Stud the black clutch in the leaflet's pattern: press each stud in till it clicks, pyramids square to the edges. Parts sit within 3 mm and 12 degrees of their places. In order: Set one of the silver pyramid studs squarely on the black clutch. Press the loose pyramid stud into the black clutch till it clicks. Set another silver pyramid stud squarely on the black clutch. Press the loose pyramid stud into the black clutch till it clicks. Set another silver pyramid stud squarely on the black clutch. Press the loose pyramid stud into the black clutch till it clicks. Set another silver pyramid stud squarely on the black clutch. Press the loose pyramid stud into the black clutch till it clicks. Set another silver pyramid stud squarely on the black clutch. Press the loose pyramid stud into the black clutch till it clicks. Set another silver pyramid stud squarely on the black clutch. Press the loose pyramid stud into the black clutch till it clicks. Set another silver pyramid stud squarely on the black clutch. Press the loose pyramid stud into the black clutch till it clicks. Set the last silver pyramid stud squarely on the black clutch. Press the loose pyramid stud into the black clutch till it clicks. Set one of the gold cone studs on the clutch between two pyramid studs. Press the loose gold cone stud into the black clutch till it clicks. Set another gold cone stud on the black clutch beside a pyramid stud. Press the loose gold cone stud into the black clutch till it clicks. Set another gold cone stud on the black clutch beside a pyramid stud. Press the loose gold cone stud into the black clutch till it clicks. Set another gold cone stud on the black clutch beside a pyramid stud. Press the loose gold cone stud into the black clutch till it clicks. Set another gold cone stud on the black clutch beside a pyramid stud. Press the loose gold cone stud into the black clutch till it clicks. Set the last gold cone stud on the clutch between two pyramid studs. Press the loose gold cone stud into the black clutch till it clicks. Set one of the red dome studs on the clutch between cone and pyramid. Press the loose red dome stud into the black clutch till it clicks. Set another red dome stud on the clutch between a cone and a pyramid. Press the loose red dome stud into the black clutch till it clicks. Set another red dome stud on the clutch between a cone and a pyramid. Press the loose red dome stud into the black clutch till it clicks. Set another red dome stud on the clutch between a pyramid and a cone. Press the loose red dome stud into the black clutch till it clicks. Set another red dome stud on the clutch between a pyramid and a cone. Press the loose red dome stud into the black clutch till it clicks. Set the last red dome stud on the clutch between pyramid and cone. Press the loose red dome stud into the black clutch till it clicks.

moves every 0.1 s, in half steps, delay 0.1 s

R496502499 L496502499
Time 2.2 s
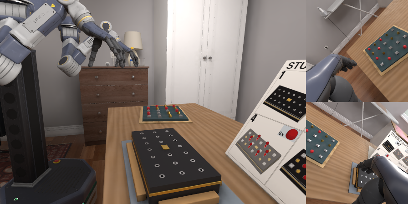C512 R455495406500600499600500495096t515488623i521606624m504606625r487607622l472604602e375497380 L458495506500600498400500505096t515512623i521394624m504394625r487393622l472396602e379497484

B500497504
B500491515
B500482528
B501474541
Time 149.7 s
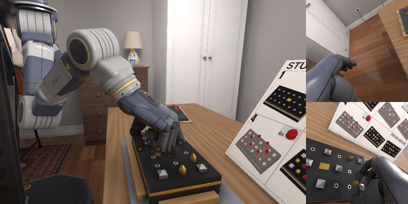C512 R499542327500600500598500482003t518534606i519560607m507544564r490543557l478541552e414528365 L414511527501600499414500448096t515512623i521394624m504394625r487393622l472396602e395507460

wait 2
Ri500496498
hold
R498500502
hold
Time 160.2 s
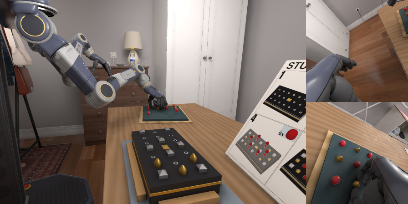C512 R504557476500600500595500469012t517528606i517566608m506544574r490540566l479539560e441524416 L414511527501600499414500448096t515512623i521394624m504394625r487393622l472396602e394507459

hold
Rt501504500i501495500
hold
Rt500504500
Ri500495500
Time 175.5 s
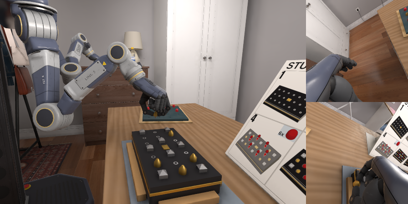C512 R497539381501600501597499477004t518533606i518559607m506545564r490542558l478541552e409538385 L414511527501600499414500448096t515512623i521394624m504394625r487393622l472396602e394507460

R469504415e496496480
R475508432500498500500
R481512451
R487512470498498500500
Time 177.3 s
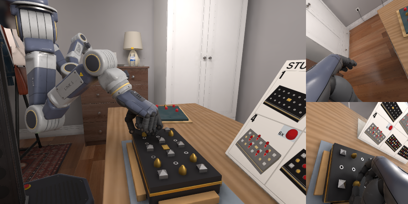C512 R491547361500600500598500479004t518533606i518559607m506545564r490542558l478541552e403539387 L414511527501600499414500448096t515512623i521394624m504394625r487393622l472396602e395507460

R496506501
hold
hold
R496500501
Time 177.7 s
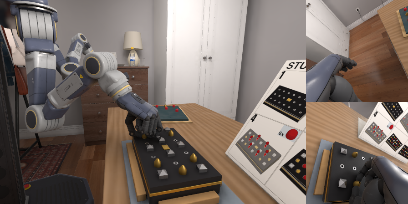C512 R491548361500600500598500479004t518533606i518559607m506545564r490542558l478541552e403539388 L414511527501600499414500448096t515512623i521394624m504394625r487393622l472396602e395507460

hold
Rt500501500i500499500
Rt500499500i500501500
Rt500497500i500502500
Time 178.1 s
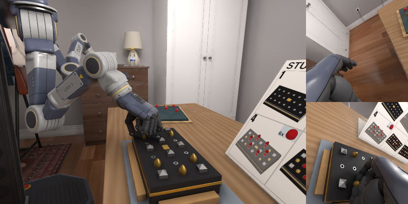C512 R491548361500600500598500479004t518533606i518560608m506545564r490542558l478541552e403539388 L414511527501600499414500448096t515512623i521394624m504394625r487393622l472396602e395507460

Rt500496500i500503500
hold
Rt500499500i500503500m500500502r500499502l500499501
Rm500499505r500500502l500500503
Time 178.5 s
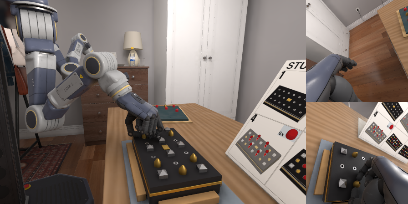C512 R491548361500600500598500479010t518529606i518563608m506545564r490542558l478541552e403539388 L414511527501600499414500448096t515512623i521394624m504394625r487393622l472396602e395507460

R496498501m500500506r500499506l500499503
R498482498m500500506
R498468498m500500505r500499505l500500502
R498476498r500500502l500500502
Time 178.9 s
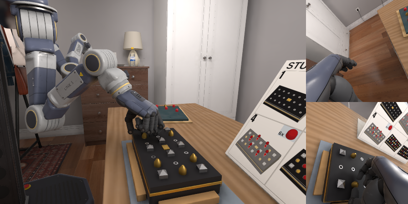C512 R491545361500600500598500479010t518530606i518564608m506544572r490540564l478540555e404539386 L414511527501600499414500448096t515512623i521394624m504394625r487393622l472396602e395507460

Rm500500502r500500502
Rl500500502
Rm500500501
Rt500504500i500496500l501499502
Rt500505500i500495500l501499502
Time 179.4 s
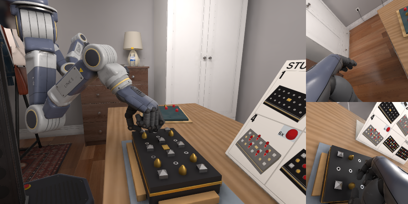C512 R491544361500600500598500479009t518530606i518564608m506544574r490540566l478540558e405539385 L414511527501600499414500448096t515512623i521394624m504394625r487393622l472396602e395507460

Ri500495500
Ri501495500
Ri501495500
Rt500501500i501495500
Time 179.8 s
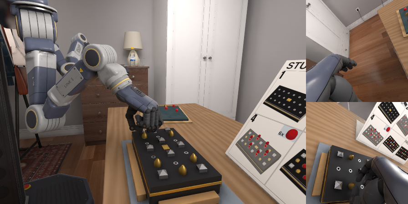C512 R491544361500600500598500479001t518535606i519558608m506544574r490540566l478539560e405539385 L414511527501600499414500448096t515512623i521394624m504394625r487393622l472396602e395507460

Rt500502500i500495500
Rt500503500i500495500
Rt500504500i500497500
hold
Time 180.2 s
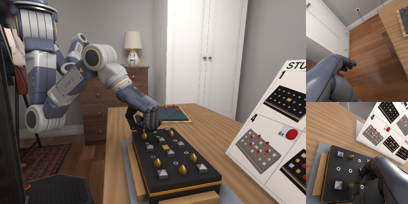C512 R491544361500600500598500479000t518537606i519552608m506544574r490540566l478539560e405539385 L414511527501600499414500448096t515512623i521394624m504394625r487393622l472396602e395507460

Rt500504500
R498506500t500504500
R498516500t500504500
R496526501t500502498i501497498m500500499r500500499l501500499
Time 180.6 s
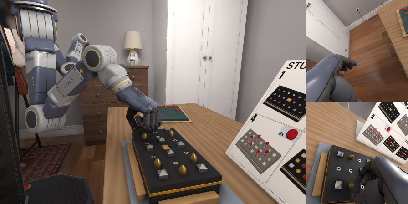C512 R491544361500600499598500479000t518540606i519552608m506544574r490540566l478539560e405539386 L414511527501600499414500448096t515512623i521394624m504394625r487393622l472396602e395507460

R496540501t501505497i502493496m500500497r500500498l501500498
R497548503502500502500t500501500i501494497
R495552505r500500498
R493550506l500500499
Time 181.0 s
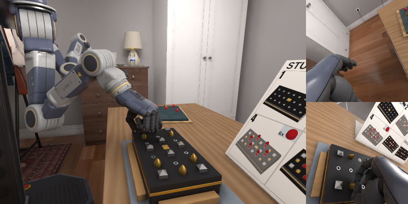C512 R492546360503600499598496479000t517541601i520553606m506544571r490540564l479539558e403539388 L413511527501600499414501448096t515512623i521394624m504394625r487393622l472396602e394507459

hold
hold
R493548504
R493544504t501502504
R497520503t501498505i500499502m500500501r500500501l500500501
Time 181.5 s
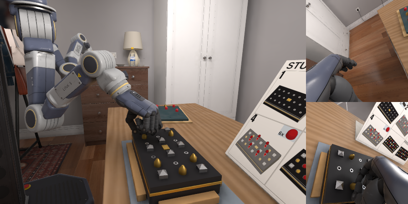C512 R492546360503600499598496479000t517541600i519553605m507544571r490540563l479539557e403539388 L413511527501600499414501448096t515512623i521394624m504394625r487393622l472396602e394507459

R498496502t501492507i499507503m500500502r500500502l500500502
R500484508t500488505i498512502
R498476521t500488505i498512501m500500502r500500502
R501480553t500491502
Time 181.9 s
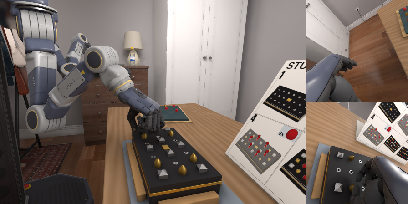C512 R492544361500600501598500479005t517533606i518561608m507544573r490540565l478539559e405539385 L414511526501600499414500449096t515512623i521394624m504394625r487393622l472396602e394507460

R509490582500502500500t500497500e514496499
R515500599500504500500e516496501
R518502603
R517502607500502500500
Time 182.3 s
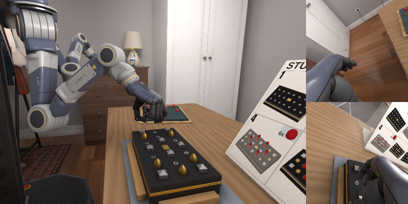C512 R496542382500600500597500477012t517528606i517566608m507544574r490540566l478539559e407539387 L414511527501600499414500448096t515512623i521394624m504394625r487393622l472396602e395507460

R517502607
R517506607500502500500
R517508607
R516508605
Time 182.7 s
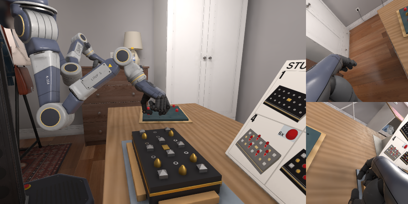C512 R500543406500600500597500475012t517528606i517566608m507544574r490540566l478539559e414538389 L414511527501600499414500448096t515512623i521394624m504394625r487393622l472396602e395507460

R516508605500502500500e560480503
R517510607e565476508
R516510605502502500500e568474520
R514508605502502500500e568474530
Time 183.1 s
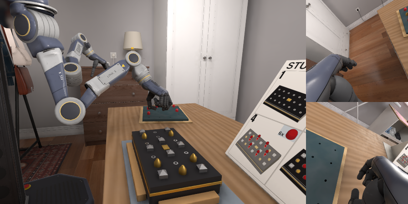C512 R505545429500600500597500474012t517528606i517566608m507544574r490540566l478539559e427533392 L414511527501600499414500448096t515512623i521394624m504394625r487393622l472396602e394507460

R515506607500502498500e566470539
R517508607500502498500e563466546
R516508605502502500500
R516508605502502500500
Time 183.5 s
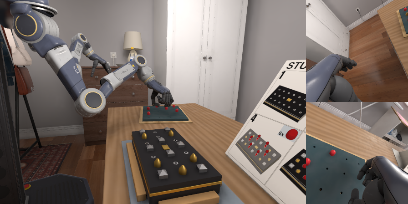C512 R509547453500600500596500472012t517528606i517566608m507544574r490540566l478539559e439527402 L414511527501600499414500448096t515512623i521394624m504394625r487393622l472396602e394507460

R516508605
R516508605500502500500
R514510601
R510512586502502498500
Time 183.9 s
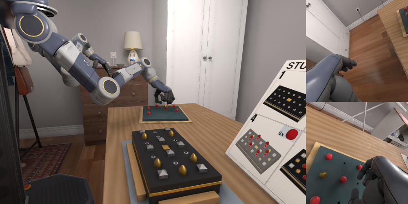C512 R514549476499600499596500471012t517528606i517566608m507544574r490540566l478539559e447518419 L414511527501600499414500448096t515512623i521394624m504394625r487393622l472396602e394507460

R508514568502502498500
R506512548
R502508528
R499504513
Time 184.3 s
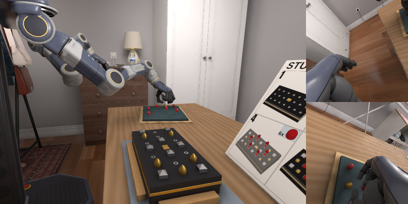C512 R516551488500600500595500470012t517528606i517566608m507544574r490540566l478539559e449513428 L414511527501600499414500448096t515512623i521394624m504394625r487393622l472396602e394507459

hold
R496500499500500500500
hold
R498502498
R498514498
R496524499
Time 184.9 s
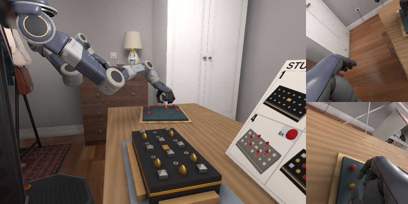C512 R516552489500600500595500470012t517528606i517566608m507544574r490540566l478539559e449512429 L414511527501600499414500448096t515512623i521394624m504394625r487393622l472396602e394507459

R496526499
R496520499
R496510499
hold
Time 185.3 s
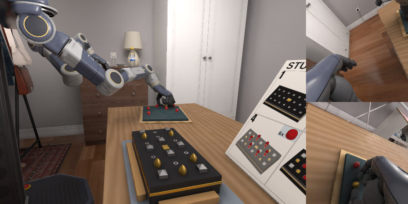C512 R516557488500600500595500470012t517528606i517565608m507544574r490540566l478539559e448513429 L414511527501600499414500448096t515512623i521394624m504394625r487393622l472396602e394507459

hold
hold
Rt500505500i500495500
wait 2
Rt500502500i500495500
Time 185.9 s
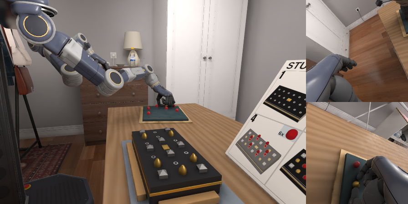C512 R516557488500600500595500469008t517531607i518563608m507544574r490540566l478539559e448513429 L414511527501600499414500448096t515512623i521394624m504394625r487393622l472396602e394507459

R494502501500500500500t500497500i501495500
Ri501495500
Ri501495500
Ri500495500
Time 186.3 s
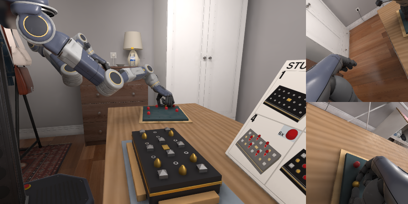C512 R516557488500600500595500469007t517529607i519559608m507544574r490540566l478539559e448513429 L414511527501600499414500448096t515512623i521394624m504394625r487393622l472396602e394507460

Rt501502499i500499499
Rt501505498i501498498m500500497r500500497l501500498
R496498499
R496488499i500496499m500500497r500500497l501500497
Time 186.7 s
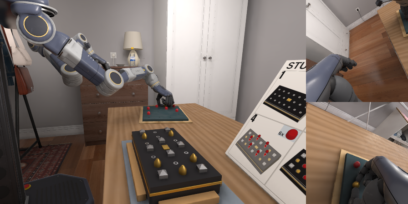C512 R516557488500600500595500469004t518532606i519558607m507544572r490540565l479539558e448513429 L414511527501600499414500448096t515512623i521394624m504394625r487393622l472396602e394507460

R497474497t500501500m500500497r500500497e514484499
R496458489t499500500i500497499m500500497r500500497l500500498e517484492
R493454469m500500497r500501498l500501498
R488470435
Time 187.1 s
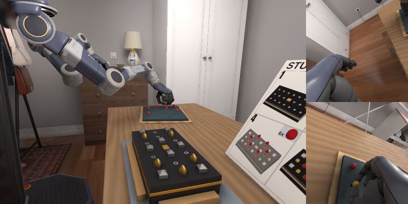C512 R516552487500600500595500469004t518532606i518558608m507544569r490540562l479539556e449512428 L414511527501600499414500448096t515512623i521394624m504394625r487393622l472396602e394507460

R483486410500502500500
R482490397
R482490396i501496498
R482492396t500502499r500501499
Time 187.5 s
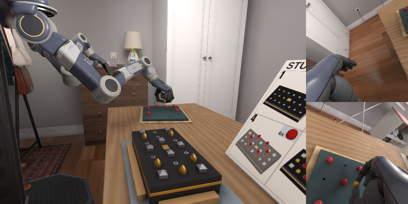C512 R513546466500600501595500468004t517532606i518558608m507544567r490541561l479540554e444522410 L414511527501600499414500448096t515512623i521394624m504394625r487393622l472396602e394507459

R482492396498502500500t500503499i501495498m500500499l500500499e474526434
R482490396m500501498r500501498
R482490396l500501498
R482492396m500501498r500501498
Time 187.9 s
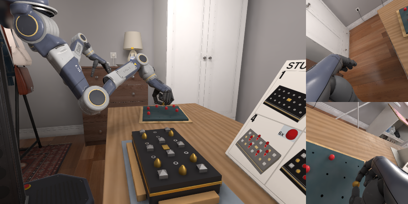C512 R509544443500600501595500468003t518533607i519558608m507544566r490542559l478541554e435529397 L414511527501600499414500448096t515512623i521394624m504394625r487393622l472396602e394507460

R482492396498502500500
R482490396
R482490396
R482492397e467508468
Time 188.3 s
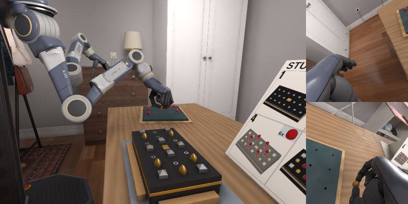C512 R506542419500600500594500467004t518533607i519558609m507545565r490542558l478541552e424534389 L414511527501600499414500448096t515512623i521394624m504394625r487393622l472396602e395507460

R482492397
R482490396500502500500
R482490396
R482494397498502500500
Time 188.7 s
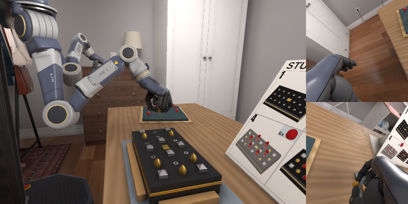C512 R503540399500600501594500466004t518533607i519558609m507545565r490542558l478541552e417536386 L414511527501600499414500448096t515512623i521394624m504394625r487393622l472396602e395507460

R484498405
R485506419
R487510437
R489512459
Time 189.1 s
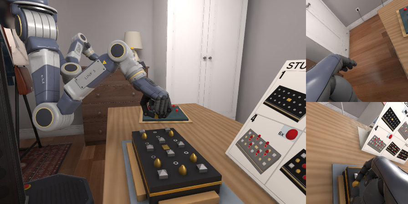C512 R499540378500600500594500466004t518533607i519558609m507545565r490542558l478541552e412537384 L414511527501600499414500448096t515512623i521394624m504394625r487393622l472396602e395507460

R493510477t500501499i501496498
R496504491500502500500t500500499m500499501r500500501l500499501
Rm500499502r500499502l501499502
Rm500499503
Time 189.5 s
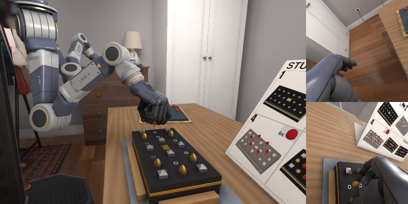C512 R498542371500600500594500465004t518533607i519558609m507545565r490542558l478541552e410537384 L414511527501600499414500448096t515512623i521394624m504394625r487393622l472396602e395507460

hold
R497504503
R498514500
R498522500
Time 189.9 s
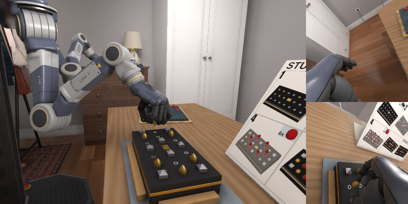C512 R499542372500600500594500465004t518532606i519558608m507544568r490541560l479540554e409538385 L414511527501600499414500448096t515512623i521394624m504394625r487393622l472396602e395507460

R496520501
R496514501
R496512501
R496510501
